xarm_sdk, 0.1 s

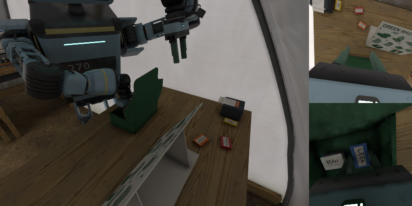R 286 129 41, 18 11 -98, 52 -85 0, 45. L 446 297 384, 22 12 -97, 46 -89 0, 61. Base. Camera 881 -67 544, -72 42 -56, 49 87 1
right.set_servo_cartesian([285.6, 129.3, 41.4, 179.9, -11.9, 31.5])
right.set_gripper_position(348)
left.set_servo_cartesian([446.2, 297.3, 384.0, -179.8, -14.3, 27.5])
left.set_gripper_position(472)
base.move(0.0, 0.0, 0.0)

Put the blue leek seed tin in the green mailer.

right.set_servo_cartesian([284.8, 128.7, 21.4, 180.0, -12.0, 31.5])
right.set_gripper_position(271)
left.set_servo_cartesian([446.2, 297.5, 383.1, -179.7, -14.2, 27.5])
base.move(-0.1, 0.0, 0.0)
